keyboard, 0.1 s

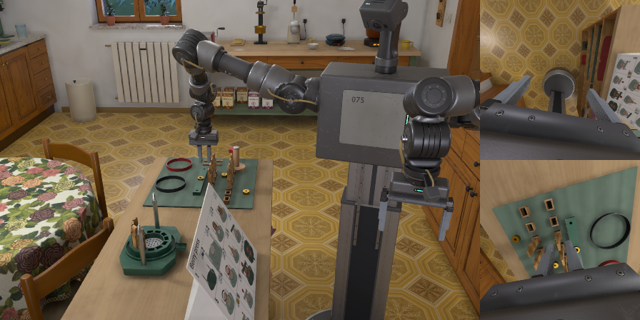R -154 772 1664, 0 100 0, -100 0 9, 22. L 358 553 824, 0 100 0, -94 0 33, 110. Base. Camera 932, -1 42 91, 100 2 0

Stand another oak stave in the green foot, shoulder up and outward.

R> d3 f9 w5
